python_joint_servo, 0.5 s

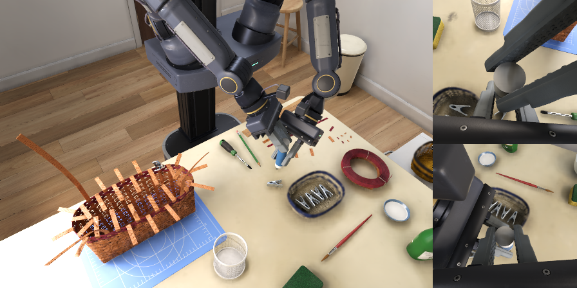R joints 19 36 20 108 135 -6 -2, 566 -156 212, 55 35 -76, 55 -84 1, 24. L joints -30 68 -15 73 58 36 78, 566 -158 152, 13 -66 -74, -98 -19 0, 24. Torso joints 508. Camera 917 -605 818, -55 37 -75, 56 83 0
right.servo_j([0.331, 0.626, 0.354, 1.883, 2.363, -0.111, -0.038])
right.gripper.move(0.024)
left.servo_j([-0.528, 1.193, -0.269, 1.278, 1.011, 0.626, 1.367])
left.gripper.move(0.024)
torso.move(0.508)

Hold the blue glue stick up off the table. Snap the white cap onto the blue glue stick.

right.servo_j([0.298, 0.658, 0.288, 1.887, 2.342, -0.054, -0.021])
right.gripper.move(0.000)
left.servo_j([-0.528, 1.192, -0.268, 1.280, 1.011, 0.626, 1.366])
left.gripper.move(0.000)
